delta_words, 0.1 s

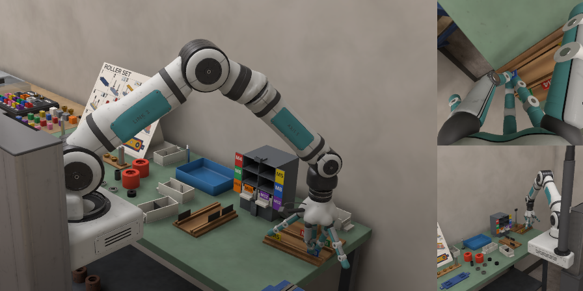R 288 811 1271, 0 100 0, 62 0 79, 2, tips 0 -8 148, 113 -37 129, 6 7 151, -7 7 152, -110 -36 132. Base. Camera 852, 2 38 92, 100 -4 0

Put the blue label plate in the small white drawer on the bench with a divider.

R up 1 close 2t500506496i494502505m494494493r505495492l503501502
